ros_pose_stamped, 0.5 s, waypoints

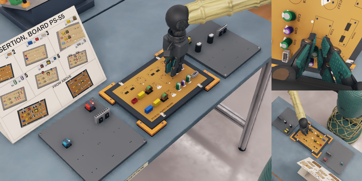R 704 -91 50, 0 0 -100, 100 9 0, 14. Camera -68 724 1102, 53 -44 -72, -63 -77 0
pose: {position: {x: 0.7043, y: -0.0915, z: 0.0498}, orientation: {x: 0.674, y: 0.738, z: 0.001, w: 0.000}}
gripper: {position: 0.0145}

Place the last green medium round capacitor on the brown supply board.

pose: {position: {x: 0.7044, y: -0.0917, z: 0.0466}, orientation: {x: 0.674, y: 0.738, z: 0.001, w: 0.001}}
gripper: {position: 0.0295}
